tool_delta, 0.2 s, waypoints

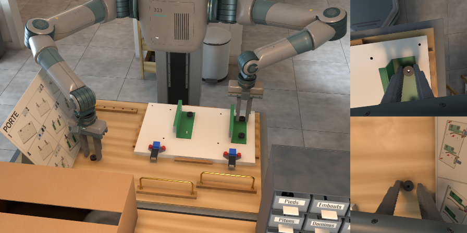R -312 1100 1087, 0 100 -1, -94 0 35, 40. L 259 1084 1274, 0 100 0, 99 0 -13, 25. Base. Camera 1935, -1 65 76, 100 1 0

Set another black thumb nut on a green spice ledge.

R500500509500500502500 L500500501500500500476 B500500500
